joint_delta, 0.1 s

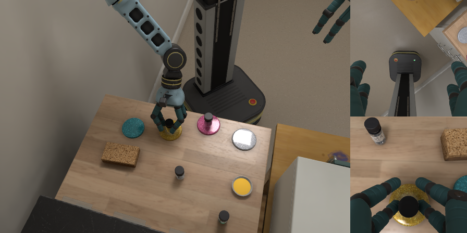R joints 1 110 -47 126 -153 44 24, 367 -508 927, 42 -39 -82, -68 -74 0, 19, tips 19 -18 131, 19 17 131, -19 19 131, -19 -19 131. L joints 114 3 -95 69 -67 95 -24, 473 -43 1191, 0 0 -100, 0 -100 0, 112, tips 19 66 131, 19 -66 131, -19 -66 131, -19 66 131. Torso joints 778. Camera 767 -636 1704, -47 18 -87, 48 87 -7

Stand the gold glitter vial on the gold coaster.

R499498500499499500500515t500492499i500508500m500499497r500502497 L500500500499500500500500
